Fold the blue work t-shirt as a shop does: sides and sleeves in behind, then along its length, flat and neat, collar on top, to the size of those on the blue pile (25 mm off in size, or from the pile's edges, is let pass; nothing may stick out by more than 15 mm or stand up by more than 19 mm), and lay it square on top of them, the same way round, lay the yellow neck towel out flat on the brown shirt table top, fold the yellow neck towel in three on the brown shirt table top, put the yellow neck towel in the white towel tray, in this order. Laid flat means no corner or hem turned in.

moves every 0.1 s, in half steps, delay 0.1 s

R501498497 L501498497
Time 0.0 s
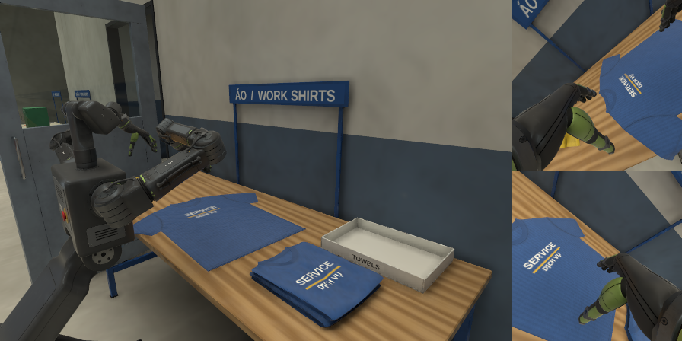C516 R431587568500600499579500562096t515488623i521606624m504606625r487607622l472604602e460547493 L366572607500600499422499438096t515512623i521394624m504394625r487393622l472396602e280558600

E491498
E467494
E434488
E402482
E378478
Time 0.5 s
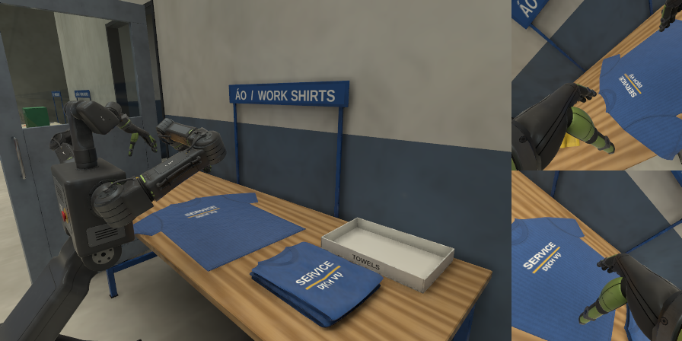C516 R431587568500600499579501562096t515488623i521606624m504606625r487607622l472604602e460547493 L366572607500600499422499438096t515512623i521394624m504394625r487393622l472396602e280558600

E368476
E373477
E394481
E426487
hold
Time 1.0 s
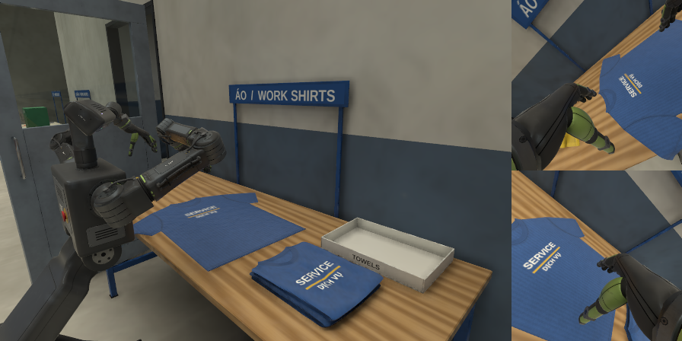C516 R431587567500600499579501562096t515488623i521606624m504606625r487607622l472604602e460547493 L366572607500600499422499438096t515512623i521394624m504394625r487393622l472396602e280558600

hold
hold
hold
hold
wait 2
B503503500
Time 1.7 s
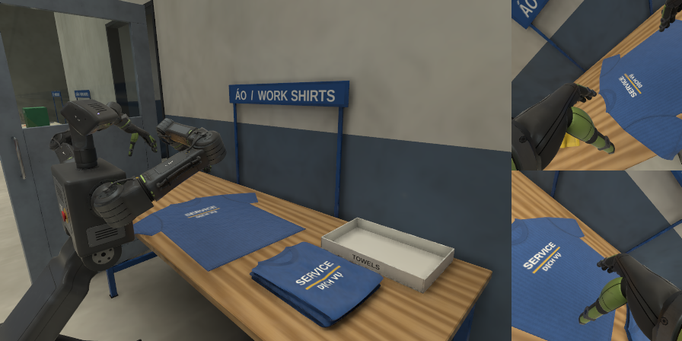C516 R431587568500600499579501562096t515488623i521606624m504606625r487607622l472604602e460547493 L366572607500600499422499438096t515512623i521394624m504394625r487393622l472396602e280558600

B511512500
B521524500
B529534500
B532537499
B529533499
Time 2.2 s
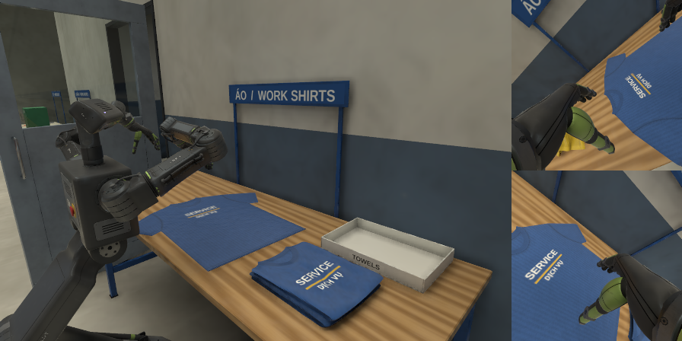C516 R432587582500600500579500562096t515488623i521606624m504606625r487607622l472604602e460547505 L367571621500600500422499438096t515512623i521394624m504394625r487393622l472396602e281558612

B521524500
B510512500
hold
hold
hold
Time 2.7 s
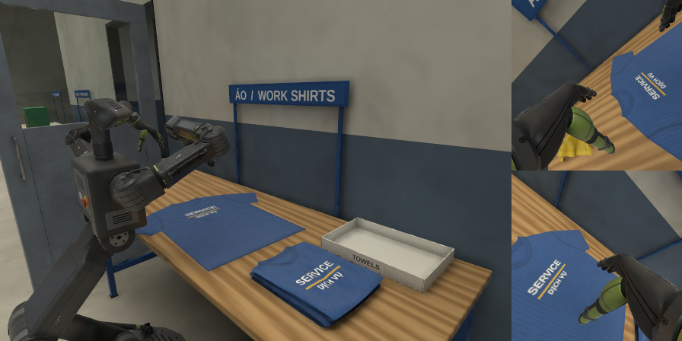C516 R433587593500600499579500562096t515488623i521606624m504606625r487607622l472604602e462546518 L368571633500600499422499438096t515512623i521394624m504394625r487393622l472396602e282557627

hold
hold
hold
hold
hold
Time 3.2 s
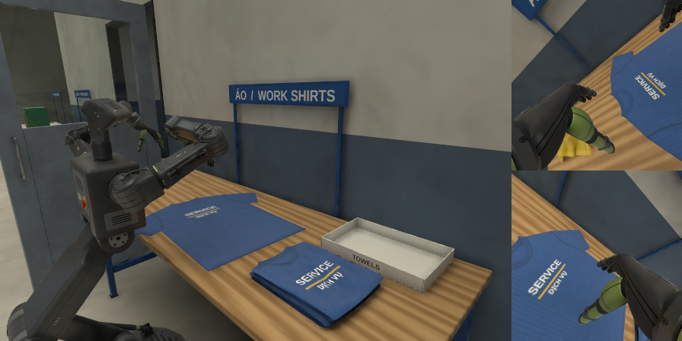C516 R432587594500600499579501562096t515488623i521606624m504606625r487607622l472604602e461547519 L368572634500600499422499438096t515512623i521394624m504394625r487393622l472396602e282558627

hold
hold
R498500500500500502500
R494502502502500506500
R490508501503502512500e504506498
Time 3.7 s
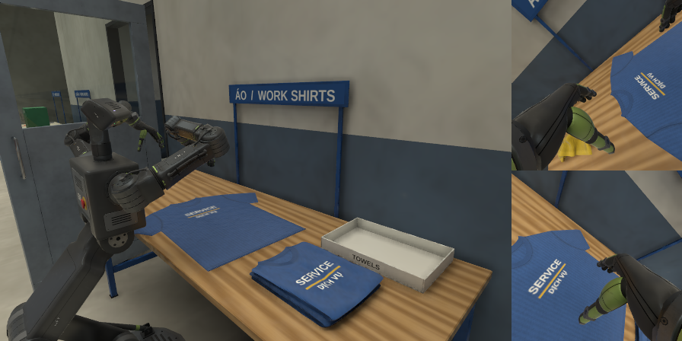C516 R432587594499600499579501562096t515488623i521606624m504606625r487607622l472604602e461547518 L368572633500600499422499438096t515512623i521394624m504394625r487393622l472396602e282558626

R484512501505504520500e506508496
R476514503506504530500e510512493
R470516506508506539500e513516491
R463516508507510546500e515520491
R455512509509514557500e517526489
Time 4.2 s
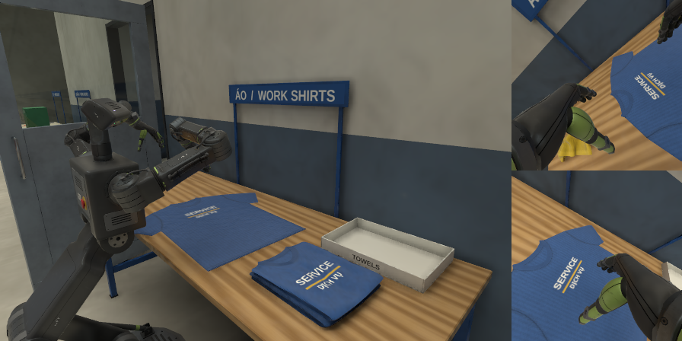C516 R425591596473596505579519559096t515488623i521606624m504606625r487607622l472604602e463550517 L368572633500600499422499438096t515512623i521394624m504394625r487393622l472396602e282558626

R451504511510516565500e519528485
R449496511508520571500e519532483
R451484515508526579500e519534481
R457472518505532586500e521538477
R469456520503538592500e521542477
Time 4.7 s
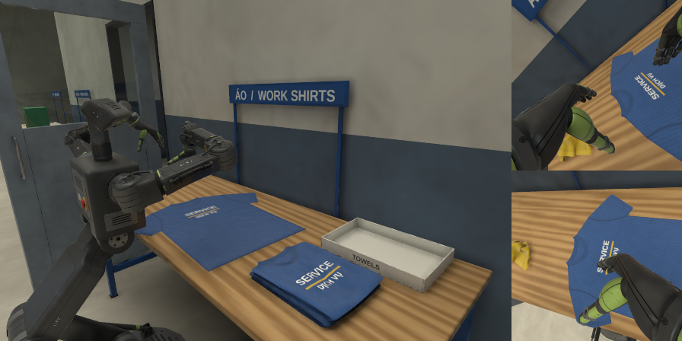C516 R409589601422559523561563547096t515488623i521606624m504606625r487607622l472604602e468558513 L368572633500600499422499438096t515512623i521394624m504394625r487393622l472396602e282558626

R485442525498542600500e519542475
R506434528494544606500e520548471
R534430532492548610500e518548469
R564428534489552616500e516548467
R594438533487554619500e514548465
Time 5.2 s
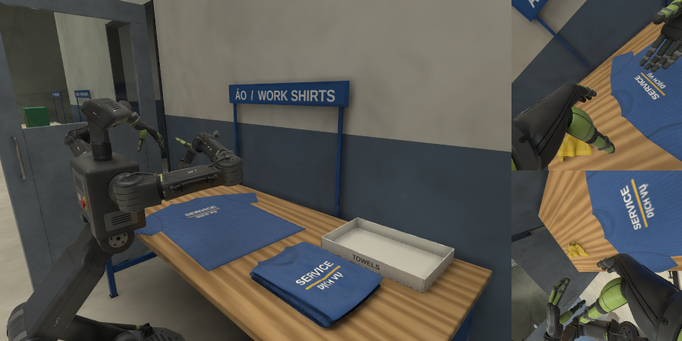C516 R411570611423477559494595529096t515488623i521606624m504606625r487607622l472604602e474569505 L368572633500600499422499438096t515512623i521394624m504394625r487393622l472396602e282558626

R625452529485556621500e512548461
R651476521483556623500e510550459
R674500510485558621500
R693524495492562614500
R702548475496566604500
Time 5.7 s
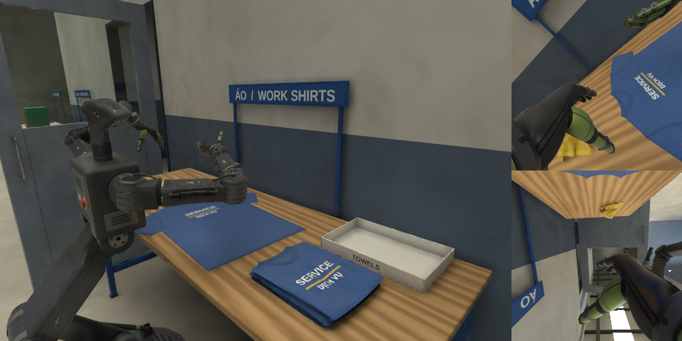C516 R454562618517449585423547543096t515488623i521606624m504606625r487607622l472604602e477582494 L368572633500600499422499438096t515512623i521394624m504394625r487393622l472396602e282558626

R703576455494568598500e501542454
R692592437496568598500
R671590422504566608500
R647584412513564619500
R615586406519560617500
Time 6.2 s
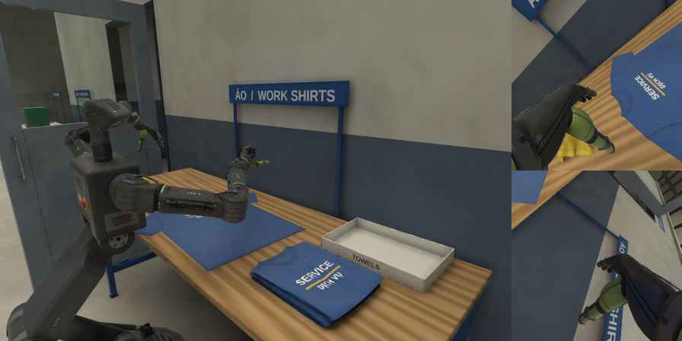C516 R507586602587509549454479586096t515488623i521606624m504606625r487607622l472604602e477593483 L368572633500600499422499438096t515512623i521394624m504394625r487393622l472396602e282558626

R590592403520560607500
R572584400515558593500e491528475
R558574399507554583500e493522482
R539568406504548572500e493520484
R519562415502542566500e493518484
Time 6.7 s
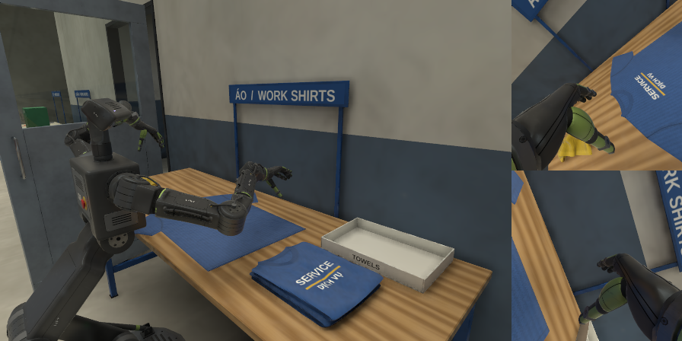C516 R528612574561579511536460585096t515488623i521606624m504606625r487607622l472604602e475600476 L368572633500600499422499438096t515512623i521394624m504394625r487393622l472396602e282558627

R504554422501536560500e493516484
R494546434501528552500e495512486
R487538445501524546500e495512488
R485528455500520538500e496508492
R486520463498514530500e496508494
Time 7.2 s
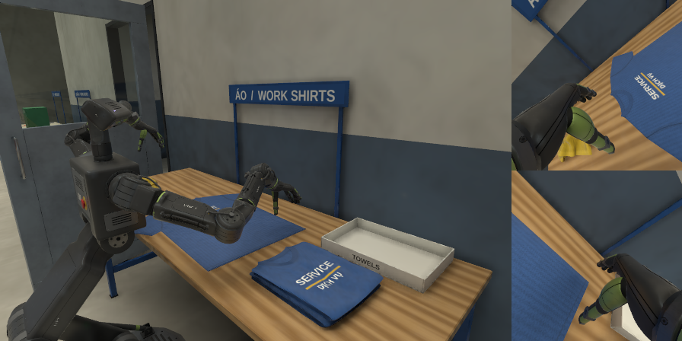C516 R526626556515599501573488568096t515488623i521606624m504606625r487607622l472604602e473604472 L368572633500600499422499438096t515512623i521394624m504394625r487393622l472396602e282558627

R487512473499510522500
R491508481499506516500
R495502490500504508500
hold
hold
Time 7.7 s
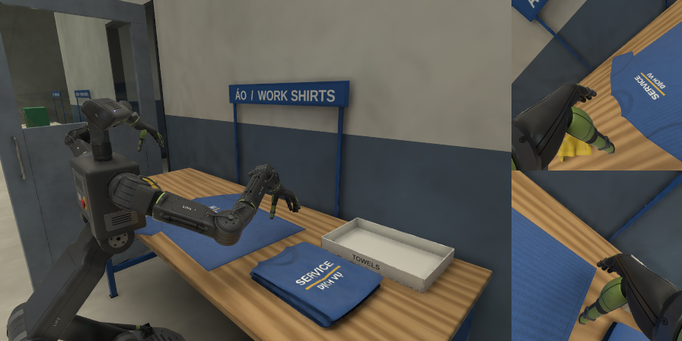C516 R523629550500600500578500562096t515488623i521606624m504606625r487607622l472604602e473605470 L368572633500600499422499438096t515512623i521394624m504394625r487393622l472396602e282558627

hold
hold
hold
R498496498
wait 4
L500498506498498498500
L499500518498496494500
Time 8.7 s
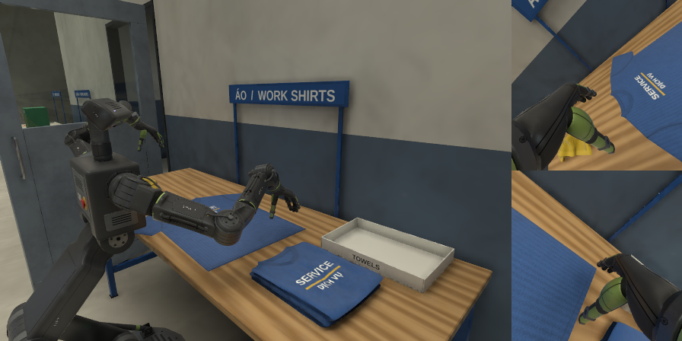C516 R523629550500600500578500562096t515488623i521606624m504606625r487607622l472604602e473605470 L368572633500600499422499438096t515512623i521394624m504394625r487393622l472396602e282558627

L500504534497494490500
L503510550493492488500e497540510
L504518564491488485500e501548512
L508526575491486483500e509562519
L515540581489488483500e519572523
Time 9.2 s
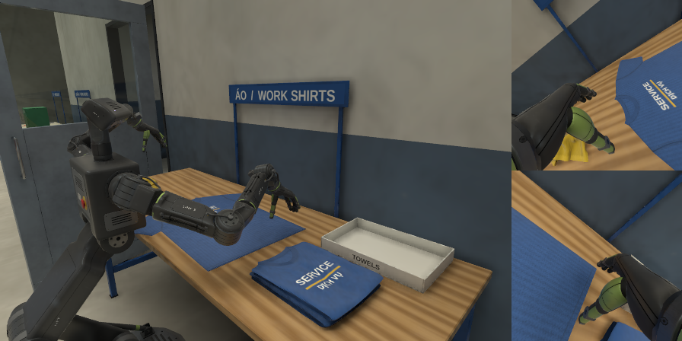C516 R523629550500600500578500562096t515488623i521606624m504606625r487607622l472604602e473605470 L369575646511599493427503432096t515512623i521394624m504394625r487393622l472396602e282568629

L523554585489488485500e529578526
L535570584489488489500e543580526
L550580579490490493500e555580527
L566590568492494498500e571576528
L581596553496498502500
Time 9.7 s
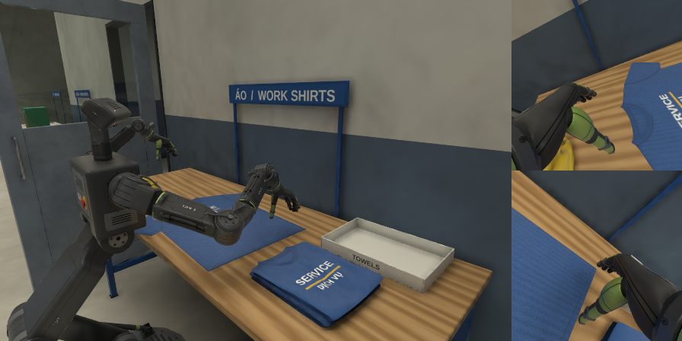C516 R523629550500600500578500562096t515488623i521606624m504606625r487607622l472604602e473605470 L380594668522596484434502425096t515512623i521394624m504394625r487393622l472396602e291588636

L594596537500502504500
L603590522504506508500e591548517
L608582506507508510500e595536513
L606570496511510513500e594526509
L601556488515512513500e590516505
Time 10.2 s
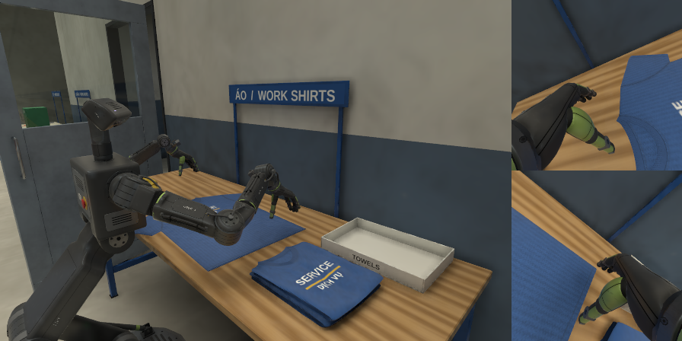C516 R523629550500600500578500562096t515488623i521606624m504606625r487607622l472604602e473605470 L407619675514598484431498428096t515512623i521394624m504394625r487393622l472396602e315603641

L591542483517514513500e582508503
L579532480517512511500e572502500
L563522482516510509500e558500497
L547512487512508507500e544498496
L529506490508506504500
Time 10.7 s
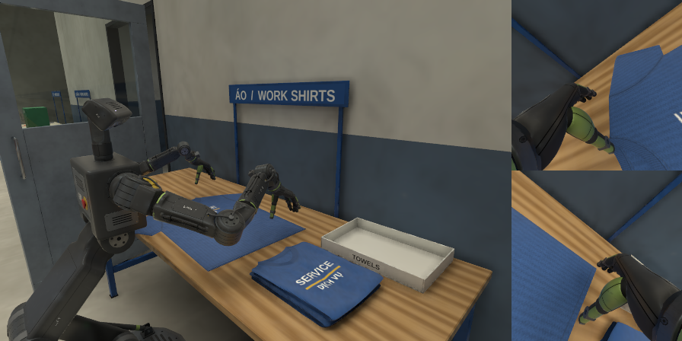C516 R523629550500600500578500562096t515488623i521606624m504606625r487607622l472604602e473605470 L428629671501600497423499436096t515512623i521394624m504394625r487393622l472396602e336605642

L512502495
L502498498502500500500
hold
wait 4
L496496500
hold
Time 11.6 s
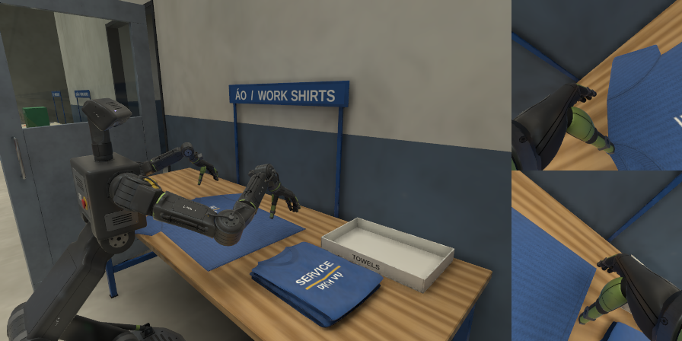C516 R523629550500600500578500562096t515488623i521606624m504606625r487607622l472604602e473605470 L431629671500600500422500438096t515512623i521394624m504394625r487393622l472396602e340605642

hold
hold
L498498498 E507501
E529503
E561507
E591510
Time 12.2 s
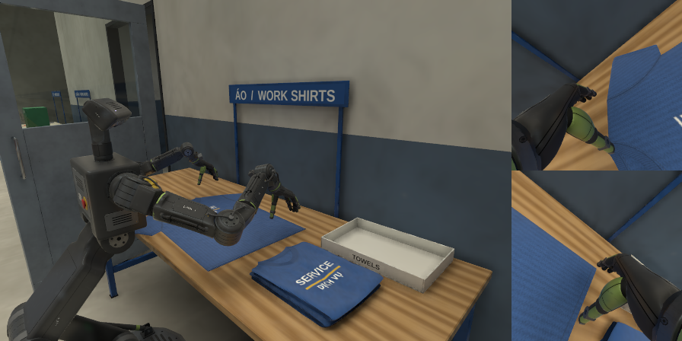C516 R523629550500600500578500562096t515488623i521606624m504606625r487607622l472604602e473605470 L431629670500600500422500438096t515512623i521394624m504394625r487393622l472396602e340605642

E607512
E604512
E581509
hold
hold
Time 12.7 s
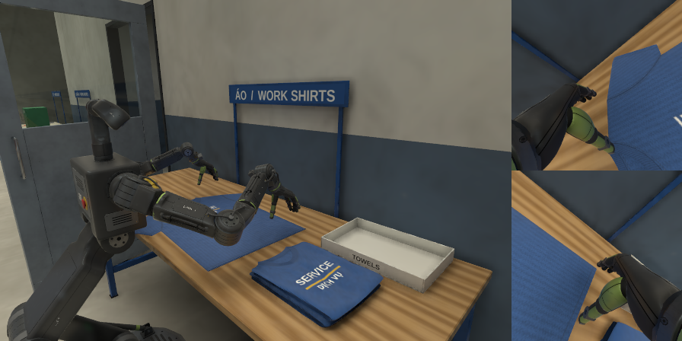C516 R523629550500600500578500562096t515488623i521606624m504606625r487607622l472604602e473605470 L431629671500600500422500437096t515512623i521394624m504394625r487393622l472396602e340605642

hold
hold
hold
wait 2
R498502499t500509501i500491501m500490500r500491500l500493504 L498500499t500491501i500509501m500509500r500510500l500507504
R498506499t500512501i500488501m500488500r500488500l500491505 L498506499t500489501i500512501m500512500r500512500l500509505
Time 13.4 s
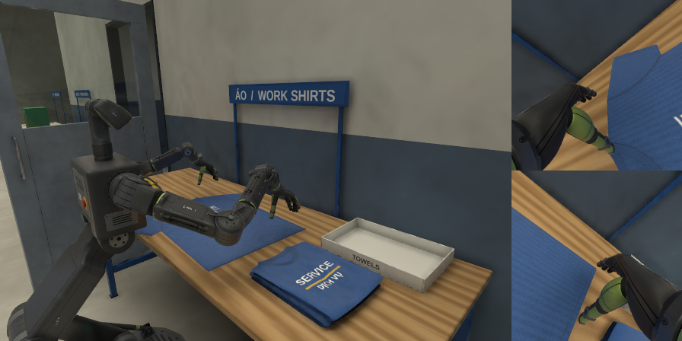C516 R523629550500600500578500562096t515488623i521605624m504606625r487606622l472604602e473605470 L431629671500600500422500437096t515512623i521395624m504394625r487393622l472396602e340605642

R500512500t500513501i500487501m500488500r500488500l501491504 L498512499t500487501i500513501m500512500r500512500l501509504
R500516500t500512500i500489500m500488500r500488500l501490504 L498518499t500488500i500511500m500512500r500512500l501510504
R500522500t500512500i500489500m500488500r500488500l500492503 L500524497t500488500i500511500m500512500r500512500l500508503
R501526498t500511500i500490500m500489500r500489500l500490502 L500526497t500489500i500510500m500512500r500511500l500510502
R500526497t500510500i500497500m500498500r500495500l500494500 L500526497t500490500i500503500m500502500r500505500l500506500
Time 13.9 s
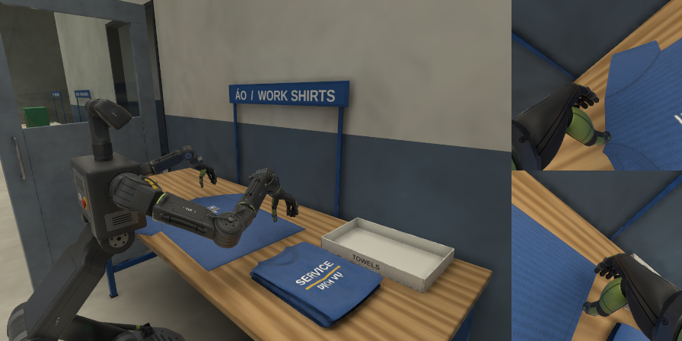C516 R523634550500600500578500562061t515508624i521585626m504585625r488586622l472589609e472607470 L431634670500600500422500438062t515492624i521415626m504414625r488414622l472411609e339607641

R498526499t500503500i500497500m500497500r500497500 L500526497t500497500i500503500m500503500r500503500
R500526500t500509499i500494499m500496499l500499500 L500526497501500498500t500491499i500506499m500503499l500501499
R500526500t501520497i500487499m500492499l500499500 L500524497t501480497i500513499m500508499l500501500
R500524500t500498500i500501500m500499500 L498526499t500502500i500499500m500501500
R500526500 L501524498
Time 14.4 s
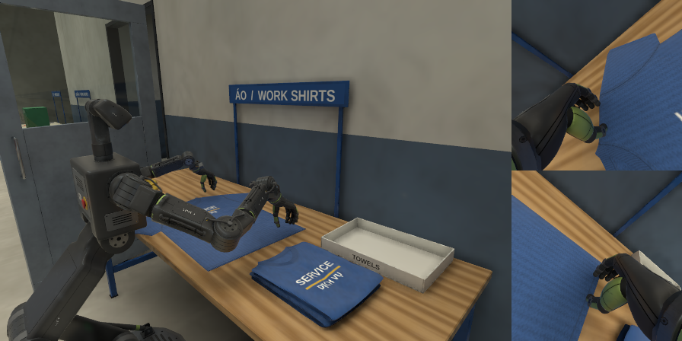C516 R524642550500600500578500562034t516526623i521573625m504578625r488581622l473583609e471610469 L431642670500600500422500437035t516474623i521427625m504422625r488419622l473417609e338610640

R500522500i500507500 L500524497i500493500
R500520497i500502500 L500520497i500498500
R498514499 L498514499
R498508499 L498508499
R500502500
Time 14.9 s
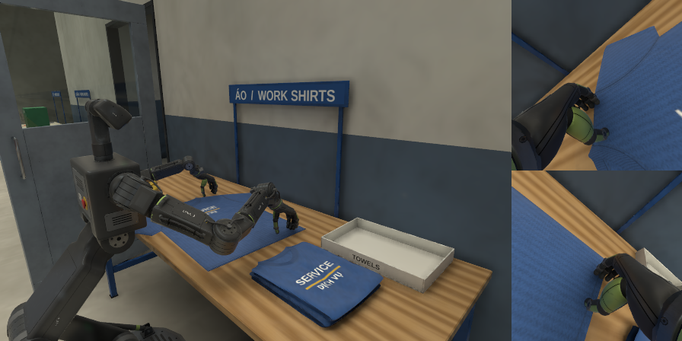C516 R524648551500600500578500562051t515514624i521581625m504580625r488581622l473583609e470612469 L431648670500600500422500438052t515487624i521419625m504420625r488419622l473417609e338613639

hold
hold
hold
R498502499 L498502499
R498506499 L498508499
R498510499 L498510499
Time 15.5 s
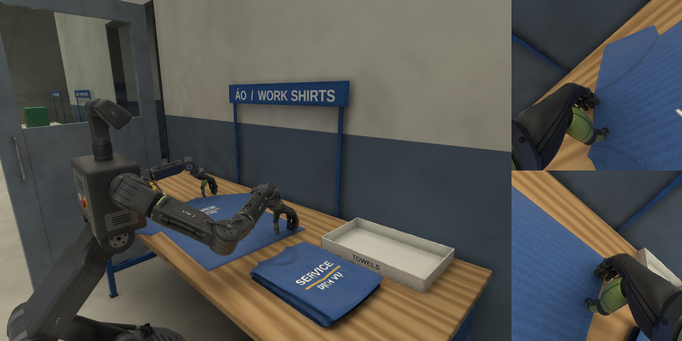C516 R524649550500600500578500562051t515514624i521580625m504580625r488581622l473583609e470613469 L432649670500600500422500438052t515487624i521420625m504420625r488419622l473417609e338613639

R498510499 L497508500
R498506499502500501500 L497504500
hold
hold
R498500499 L498500499
R498502499 L500504500
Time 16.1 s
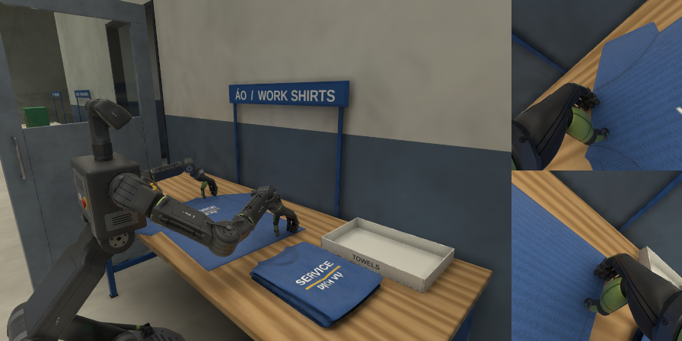C516 R524651551499600500578500562051t515514624i521580625m504580625r488581622l473583609e469614469 L431651670500600500422500438052t515487624i521420625m504420625r488419622l473417609e338614638

hold
hold
hold
R497502500 L498500499
R498504499 L498502499
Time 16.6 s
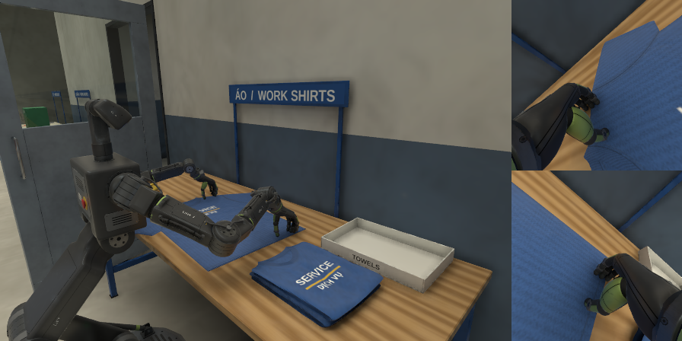C516 R524651551500600500578500562051t515514624i521580625m504580625r488581622l473583609e469614469 L432651670500600500422500438052t515487624i521420625m504420625r488419622l473417609e338614638

L498502499
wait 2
Rt500505500i500495500m500495500r500495500l500495500 Lt500495500i500505500m500505500r500505500l500505500
hold
Rt500505500i500495500r500495500l500495500 Lt500495500i500505500m500505500r500505500l500505500
Rt500505500i500495500m500495500r500495500l500495500 Lt500495500i500505500m500505500r500505500l500505500
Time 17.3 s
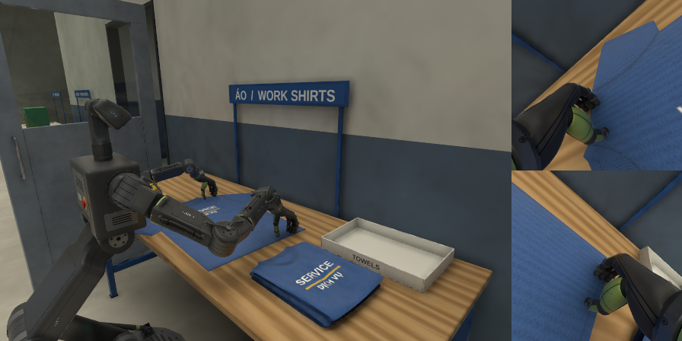C516 R524651551500600500578500562047t515515624i521577625m504577625r488578622l472579609e469614469 L432652670500600500422500438047t515485624i521423625m504423625r488422622l472421609e338615638

Ri500495500r500495500l500495500 L498502499i500505500m500505500r500505500l500505500
Rt500499500i500495500m500496500r500495500l500495500 Lt500501500i500505500m500505500r500505500l500505500
Rt500499500i500495500m500496500r500495500l500495500 Lt500501500i500505500m500505500r500505500l500505500
Ri500495500m500496500r500495500l500495500 Li500505500m500505500r500505500l500505500
Ri500494500m500496500r500495500l500495500 Li500506500m500505500r500505500l500505500
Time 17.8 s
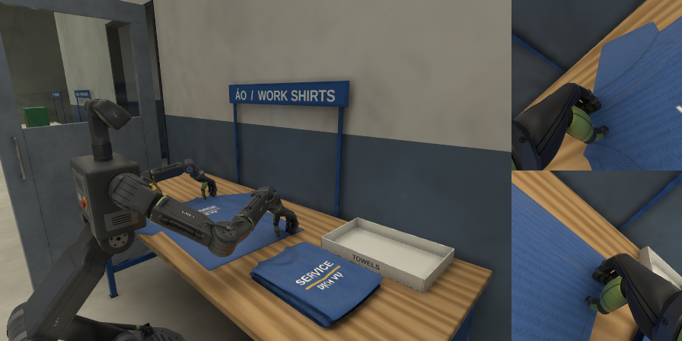C516 R524651551500600501578500562039t515517624i521571626m504571625r488570622l472572609e469614469 L432652670500600500422500438038t515483624i521429626m504430625r488430622l472428609e338615638

Ri500494500m500496500r500495500l500495500 Li500506500m500505500r500505500l500505500
Ri500494500m500496501r500495500l500495500 Li500506500m500505500r500505500l500505500
R497504498i500494500m500496501r500495500l500495500 Li500506500m500505500r500505500l500505500
Ri500493500m500495500r500495500l500495500 Li500506500m500505500r500505500l500505500
Ri500493500m500494500r500495500l500495500 Li500506500m500505500r500505500l500505500
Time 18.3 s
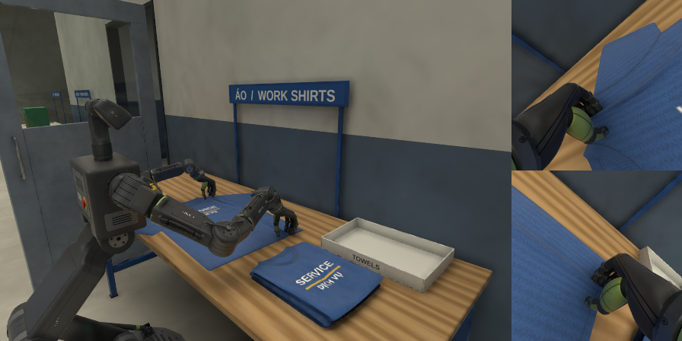C516 R524651551500600501578500562032t515517624i521564626m504564626r488563622l472564609e469614469 L432652670501600500422501438031t515483624i521437626m504438625r488438622l472436609e338615638

Ri500493499m500495500r500495500l500495500 Li500507500m500505500r500505500l500505500
Ri500492499m500495500r500494500l500495500 Li500507499m500505500r500505500l500505500
Ri500493500m500495500r500494500l501495500 Li500507499m500505500r500505500l501505500
Ri500494500m500495500r500494500l501495500 Li500507499m500505500r500505500l501505500
Ri500493499m500495500r500494500l500495500 Lm500505500r500506500l500505500
